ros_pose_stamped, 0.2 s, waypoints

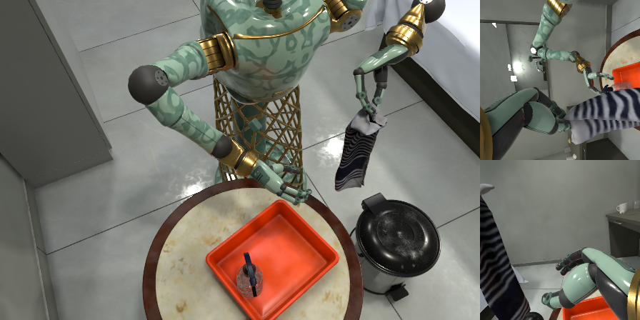R 395 -97 822, 16 86 -49, 99 -16 4, 46, tips 13 11 105, 18 69 106, 3 69 105. L 408 23 1027, 65 -30 -70, 29 95 -13, 0, tips 12 -33 105, 17 -42 105, 4 -39 106. Camera 768 -386 1607, -52 20 -83, 42 91 -4
right_pose: {position: {x: 0.3952, y: -0.0966, z: 0.8222}, orientation: {x: -0.651, y: -0.565, z: -0.397, w: 0.315}}
right_gripper: {position: 0.0455}
right_thumb: {thumb_x: 0.0127, thumb_y: 0.0105, thumb_z: 0.1046}
right_index: {index_x: 0.0178, index_y: 0.0687, index_z: 0.1056}
right_middle: {middle_x: 0.0035, middle_y: 0.0687, middle_z: 0.1054}
left_pose: {position: {x: 0.4080, y: 0.0227, z: 1.0269}, orientation: {x: 0.115, y: 0.914, z: -0.115, w: 0.371}}
left_gripper: {position: 0.0000}
left_thumb: {thumb_x: 0.0123, thumb_y: -0.0326, thumb_z: 0.1054}
left_index: {index_x: 0.0167, index_y: -0.0423, index_z: 0.1054}
left_middle: {middle_x: 0.0040, middle_y: -0.0393, middle_z: 0.1062}

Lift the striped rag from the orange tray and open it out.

right_pose: {position: {x: 0.4038, y: -0.0702, z: 0.8566}, orientation: {x: -0.616, y: -0.599, z: -0.382, w: 0.340}}
right_gripper: {position: 0.0461}
right_thumb: {thumb_x: 0.0128, thumb_y: 0.0103, thumb_z: 0.1046}
right_index: {index_x: 0.0177, index_y: 0.0689, index_z: 0.1056}
right_middle: {middle_x: 0.0035, middle_y: 0.0688, middle_z: 0.1054}
left_pose: {position: {x: 0.4079, y: 0.0226, z: 1.0270}, orientation: {x: 0.115, y: 0.914, z: -0.115, w: 0.371}}
left_thumb: {thumb_x: 0.0135, thumb_y: -0.0477, thumb_z: 0.1000}
left_index: {index_x: 0.0164, index_y: -0.0329, index_z: 0.1016}
left_middle: {middle_x: 0.0036, middle_y: -0.0344, middle_z: 0.1037}
